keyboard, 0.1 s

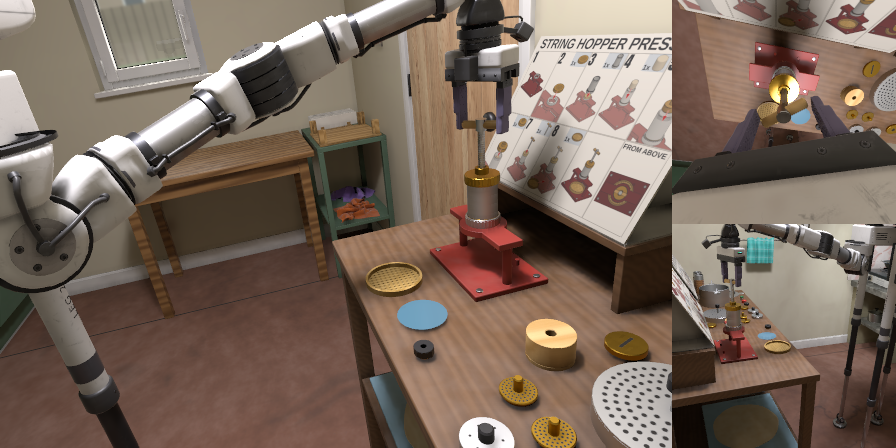R 222 185 763, 0 100 1, 57 0 -82, 72. Base. Camera 467, -6 40 92, 99 15 0

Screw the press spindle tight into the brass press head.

> q5
